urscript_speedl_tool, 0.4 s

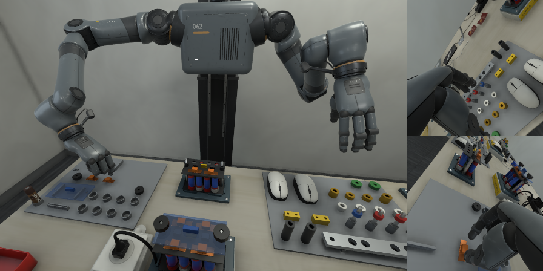R -327 397 440, 0 100 0, 87 0 -49, 8, tips 16 30 124, 25 64 125, 6 44 75, -13 40 66. L 355 244 410, 28 96 10, 21 -16 96, 96, tips 17 13 122, 29 -106 123, 6 -107 125, -18 -107 121. Base. Camera 1190, -1 52 85, 100 2 0

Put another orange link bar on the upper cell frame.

speedl(in_tool([-0.002, 0.002, 0.051, 0.00, 0.00, 0.00]), a=5) # right
rq_move(234) # right
set_thumb([0.000, 0.000, 0.000]) # right
set_index([0.000, 0.000, 0.000]) # right
set_middle([0.000, 0.000, 0.000]) # right
set_ring([0.000, 0.000, 0.000]) # right
speedl(in_tool([0.000, 0.000, 0.000, 0.00, 0.00, 0.00]), a=5) # left
rq_move(0) # left
set_thumb([0.000, 0.000, 0.000]) # left
set_index([0.000, 0.000, 0.000]) # left
set_middle([0.000, 0.000, 0.000]) # left
set_ring([0.000, 0.000, 0.000]) # left
set_base([0.000, 0.000, 0.000])
